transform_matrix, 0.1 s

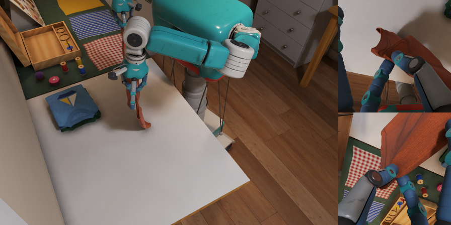R 321 -133 315, -4 2 -100, 82 -58 -5, 0, tips 0 -3 125, 75 0 122, 0 11 126, -81 0 120. L 536 176 316, 11 -9 -99, 76 -64 14, 0, tips 0 4 125, 76 0 122, 0 -10 125, -75 0 122. Base. Camera 915 739 982, -45 -47 -76, -72 69 0
right matrix: 0.577 0.815 -0.044 0.321 0.816 -0.577 0.025 -0.133 -0.005 -0.050 -0.999 0.315; gripper: 0.000; thumb: 0.000 -0.003 0.125; index: 0.075 0.000 0.122; middle: 0.000 0.011 0.126; ring: -0.081 0.000 0.120
left matrix: 0.642 0.759 0.113 0.536 0.767 -0.635 -0.089 0.176 0.004 0.144 -0.990 0.316; gripper: 0.000; thumb: 0.000 0.004 0.125; index: 0.076 0.000 0.122; middle: 0.000 -0.010 0.125; ring: -0.075 0.000 0.122
base: 0.000 0.000 0.000

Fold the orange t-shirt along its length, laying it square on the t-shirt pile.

right matrix: 0.577 0.816 -0.014 0.350 0.816 -0.577 0.007 -0.154 -0.002 -0.015 -1.000 0.332; thumb: 0.000 0.009 0.118; index: 0.076 0.000 0.122; middle: 0.000 -0.009 0.115; ring: -0.085 0.000 0.117
left matrix: 0.641 0.750 0.162 0.564 0.767 -0.629 -0.125 0.155 0.008 0.204 -0.979 0.332; thumb: 0.000 -0.009 0.118; middle: 0.000 0.007 0.116
